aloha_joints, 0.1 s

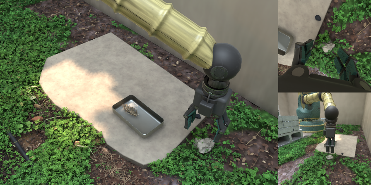R joints 87 24 -50 43 -118 62 104, 766 -828 92, 0 0 -100, 26 -97 0, 76. Torso joints 32. Camera 278 -1078 721, 49 53 -69, 74 -67 1
[1.514, 0.424, -0.879, 0.751, -2.063, 1.090, 1.809, 0.68, 0.032]

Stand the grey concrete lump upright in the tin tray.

[1.518, 0.422, -0.876, 0.761, -2.058, 1.079, 1.802, 0.68, 0.032]
